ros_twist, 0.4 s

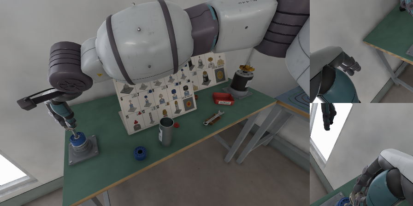R 552 331 171, 2 6 -100, 49 87 6, 8, tips 21 43 153, 34 71 155, 9 72 154. L 397 563 171, -1 0 -100, -98 -18 1, 119, tips 21 14 152, 30 -130 154, 6 -130 154. Base. Camera 252 6 494, 80 6 -60, 7 -100 0

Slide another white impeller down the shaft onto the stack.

right_twist: {linear: {x: 0.000, y: 0.000, z: -0.005}, angular: {x: 0.00, y: 0.00, z: 0.00}}
right_gripper: {position: 0.000}
right_thumb: {thumb_x: 0.000, thumb_y: 0.000, thumb_z: 0.000}
right_index: {index_x: 0.000, index_y: 0.000, index_z: 0.000}
right_middle: {middle_x: 0.000, middle_y: 0.000, middle_z: 0.000}
left_twist: {linear: {x: 0.000, y: 0.000, z: 0.000}, angular: {x: 0.00, y: 0.00, z: 0.00}}
left_gripper: {position: 0.119}
left_thumb: {thumb_x: 0.000, thumb_y: 0.000, thumb_z: 0.000}
left_index: {index_x: 0.000, index_y: 0.000, index_z: 0.000}
left_middle: {middle_x: 0.000, middle_y: 0.000, middle_z: 0.000}
cmd_vel: {linear: {x: 0.000, y: 0.000}, angular: {z: 0.000}}
